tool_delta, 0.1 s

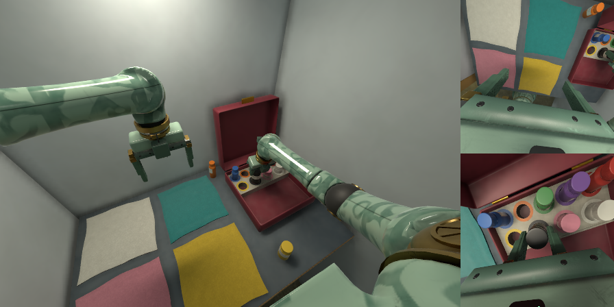R 120 599 552, -11 96 27, 94 1 34, 39. L -165 343 325, 0 100 0, 90 0 43, 110. Camera 698, 0 66 75, 100 0 0

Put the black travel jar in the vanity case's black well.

R498500505500500500496 L500500500
